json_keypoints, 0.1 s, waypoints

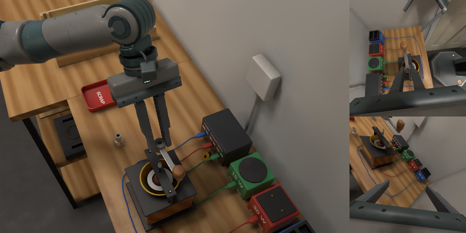R 579 -232 164, 71 31 -63, 65 -64 42, 128. L 621 44 230, 4 -42 -91, -99 -10 0, 23. Camera 503 -313 831, 23 55 -80, 93 -36 2
{"right": {"points": [493.9, -269.3, 240.0, 530.9, -184.9, 133.3, 627.1, -279.0, 194.9]}, "left": {"points": [616.3, 94.2, 339.2, 599.7, 41.5, 230.6, 642.5, 45.8, 230.4]}}

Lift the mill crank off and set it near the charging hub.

{"right": {"points": [493.8, -268.7, 240.4, 530.9, -184.4, 133.6, 627.1, -278.4, 195.4]}, "left": {"points": [647.6, 184.7, 304.7, 645.6, 134.9, 195.0, 665.6, 138.8, 194.8]}}
